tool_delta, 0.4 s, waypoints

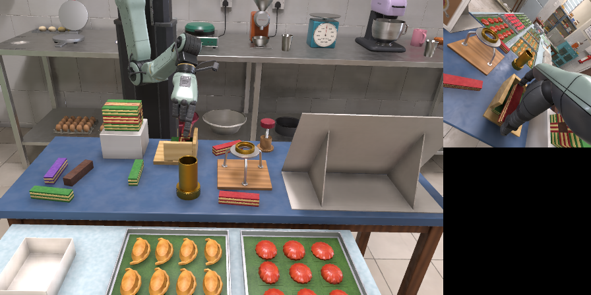R -98 500 1086, -8 100 0, 2 0 -100, 75, tips 20 -9 149, 19 116 150, 8 54 76, -13 52 67. Base. Camera 602, 2 47 88, 100 -3 0

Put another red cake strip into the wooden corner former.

R505501517500500500484t499516503i501484502m500500500r500500500 B501500500
